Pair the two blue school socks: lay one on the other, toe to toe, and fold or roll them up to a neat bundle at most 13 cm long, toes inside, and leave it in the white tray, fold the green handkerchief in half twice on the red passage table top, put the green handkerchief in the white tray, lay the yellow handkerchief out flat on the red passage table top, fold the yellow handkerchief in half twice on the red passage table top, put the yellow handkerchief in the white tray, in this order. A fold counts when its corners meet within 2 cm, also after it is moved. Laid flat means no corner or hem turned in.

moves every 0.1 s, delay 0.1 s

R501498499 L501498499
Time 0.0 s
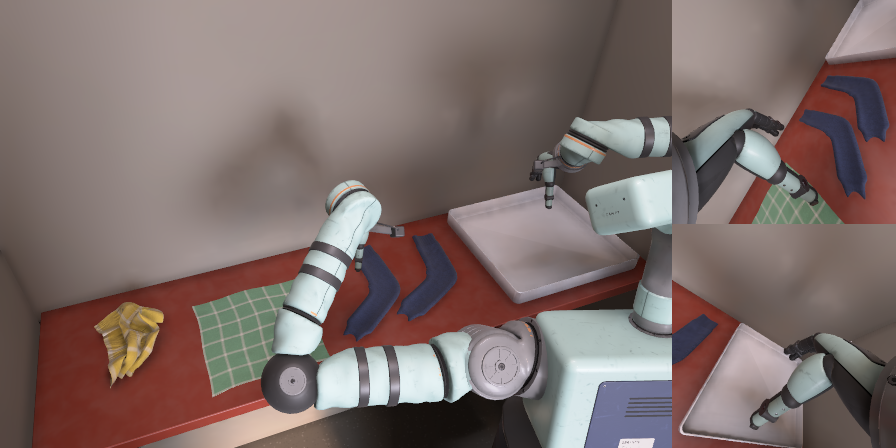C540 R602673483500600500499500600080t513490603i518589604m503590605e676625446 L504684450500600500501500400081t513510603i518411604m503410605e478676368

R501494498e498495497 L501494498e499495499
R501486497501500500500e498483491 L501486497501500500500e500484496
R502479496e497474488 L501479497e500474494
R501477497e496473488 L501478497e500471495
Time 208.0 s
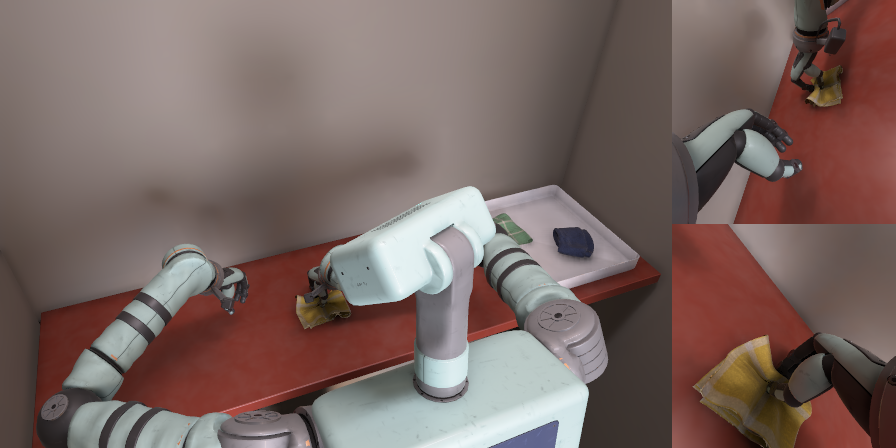C540 R483736466500600500456500590001t513523603i518538603m506536604e568681451 L442713441500600500459500409022t513478604i518444606m503444605e399682356

R502475499t501517495i498491496
R503467499t501518495
R507462500e506476504
R512460500t501519494i497490495
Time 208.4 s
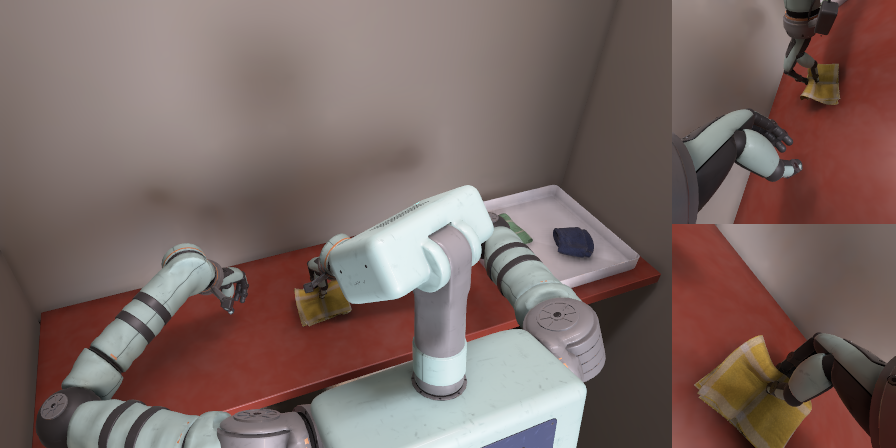C540 R484725466500600500456500590001t513523604i519536603m506537605e570673452 L442713441500600500459500409022t513478604i518444606m503444605e399682356

R515464501
R515471501
R510483501
R504494500
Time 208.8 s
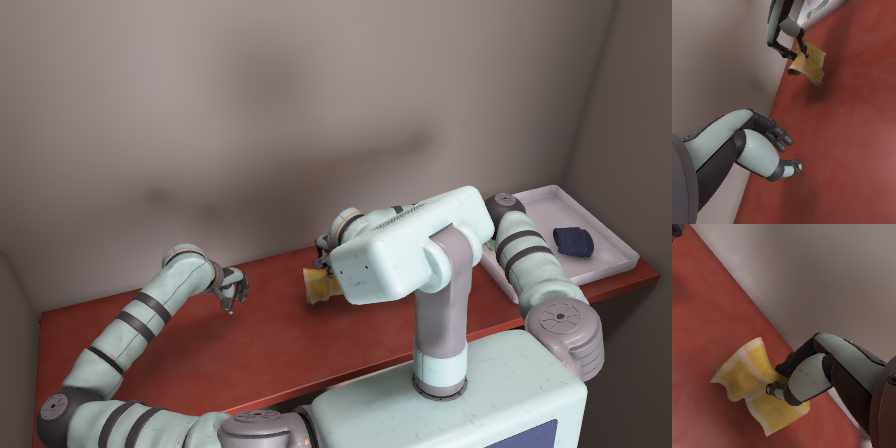C540 R490711467500600501456499590001t513523604i518536603m506537605e575666453 L442713441500600500459500409022t513478604i518444606m503444605e399682356

hold
Rt502520494
hold
hold
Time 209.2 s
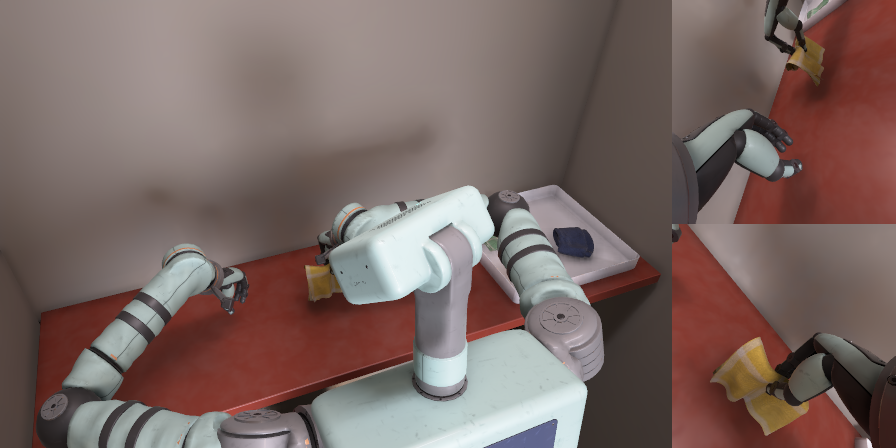C540 R490711467500600500456500590001t513523604i518536603m506537605e575666453 L442713441500600500459500409022t513478604i518444606m503444605e399682356

hold
hold
hold
hold
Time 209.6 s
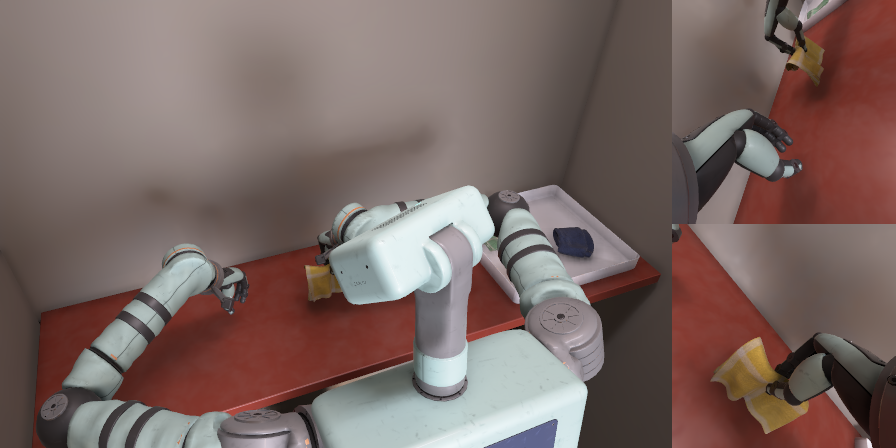C540 R490711467500600500456500590001t513523604i518536603m506537605e575666453 L442713441500600500459500409022t513478604i518444606m503444605e399682356

hold
hold
R516498499
R532497498
R542496497500501500500
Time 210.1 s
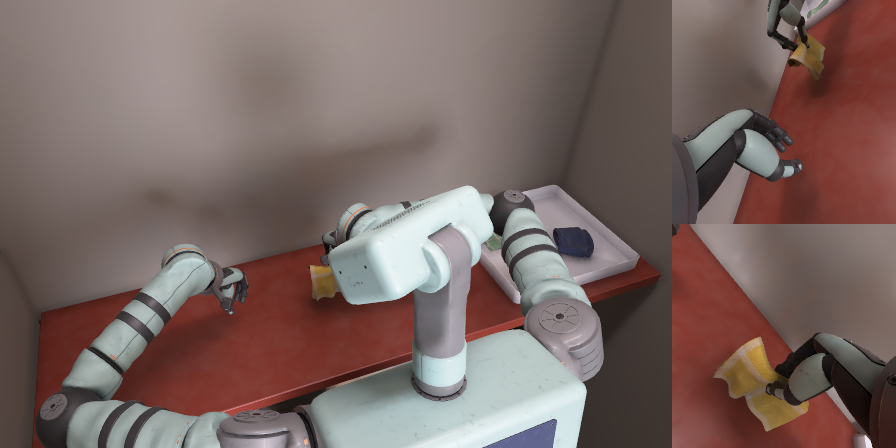C540 R496711467500600501456500590001t513523604i518536603m506537605e582665453 L442713441500600500459500409022t513478604i518444606m503444605e399682356

R548496497499502500500
R550497497
R551497496500501500500
R552496496
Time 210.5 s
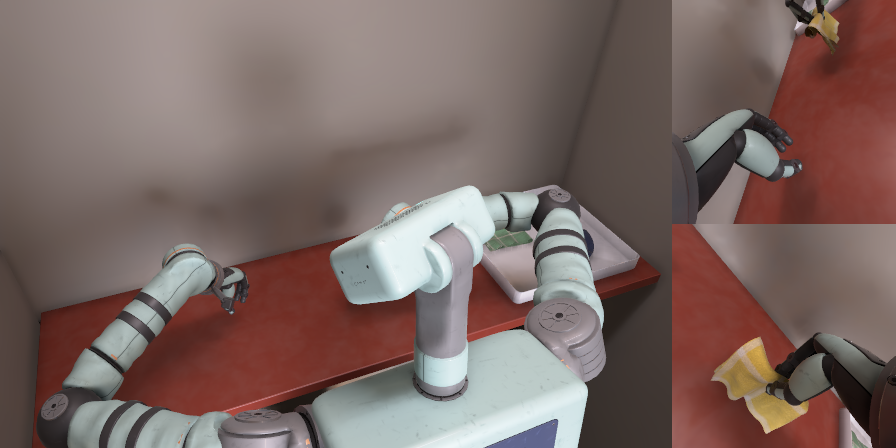C540 R518710465499600500458499591001t513523604i518536603m506537605e603663450 L442713441500600500459500409022t513478604i518444606m503444605e399682356

R552496497500501499500
R551496497499502499500
R551497496
R552497496500501499500
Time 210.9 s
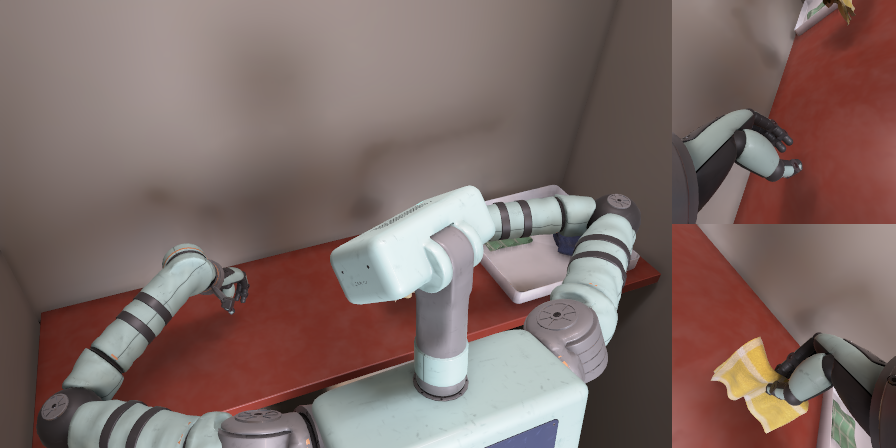C540 R543709464499600500460500591001t513523604i518536603m506537605e625658438 L442713441500600500459500409022t513478604i518444606m503444605e399682356

R552496496500501499500
R551496496500502500500
R550496497
R550496497
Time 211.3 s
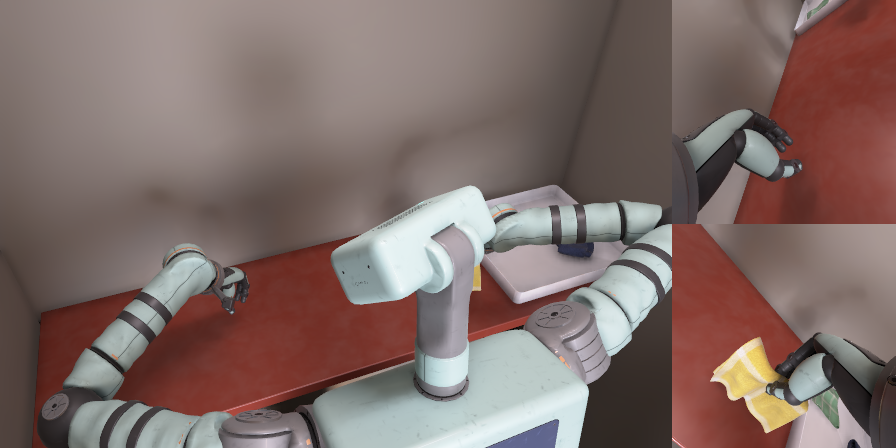C540 R563708463499600500461499592001t513523604i518536603m506537605e642647416 L442713441500600500459500409022t513478604i518444606m503444605e399682356

R550496497500501499500
R550496498
R550497499499502500500e505480458
R550497503e503486466
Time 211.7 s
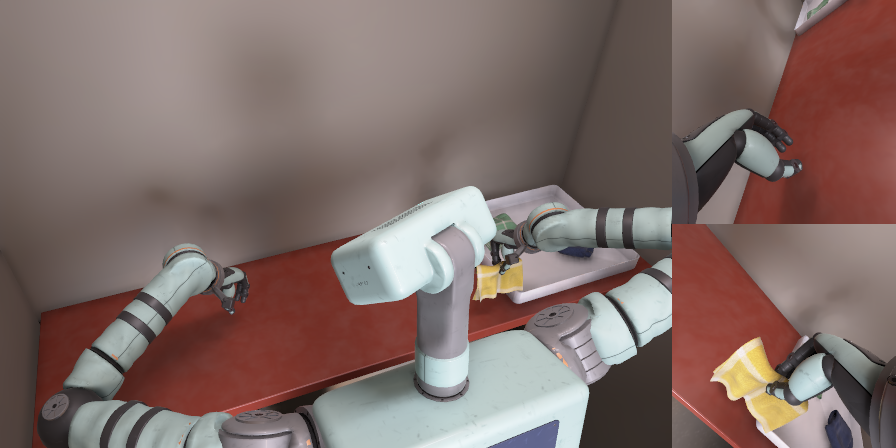C540 R588707462499600500463500593001t513523604i518536603m506537605e646635394 L442713441500600500459500409022t513478604i518444606m503444605e399682356

R550497507e501490474
R549498510500501499500e500494483
R548500513e501500491
R545503518
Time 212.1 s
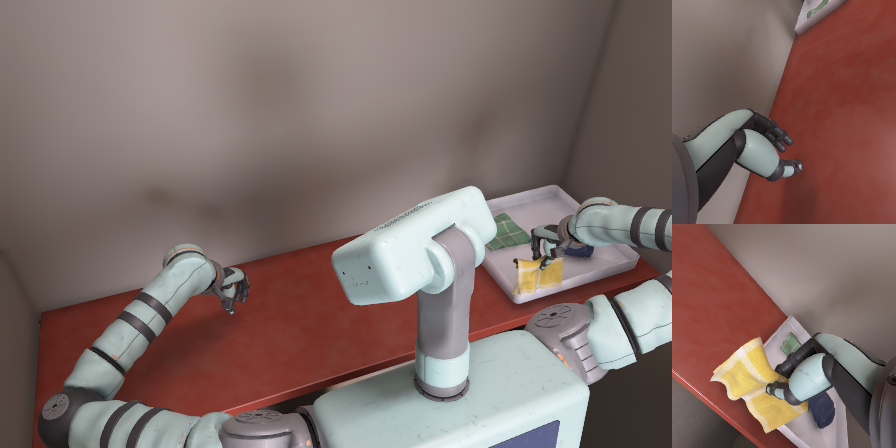C540 R608706467499600500465500594001t513523604i518536603m506537605e647632385 L442713441500600500459500409022t513478604i518444606m503444605e399682356

R539507521
R523513523
R508518524
R498520522
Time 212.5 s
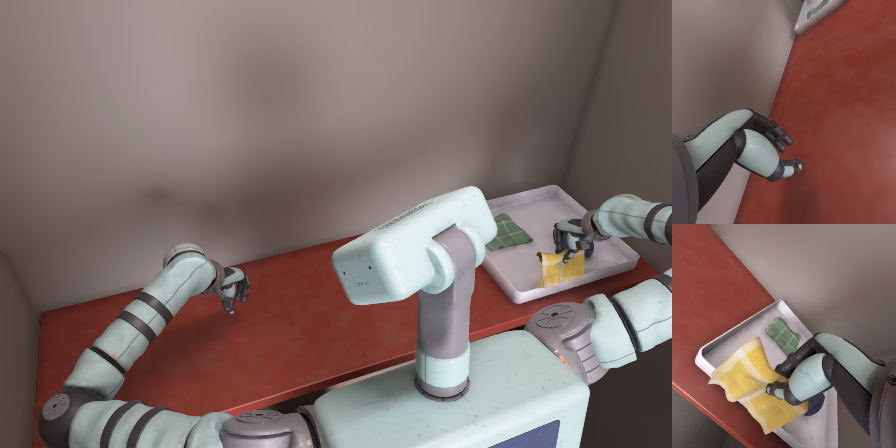C540 R619713477499600499465500593001t513523604i518536603m506537605e648637393 L442713441500600500459500409022t513478604i518444606m503444605e399682356

R493520519501500499500
R491520518
R491521518
R492522519
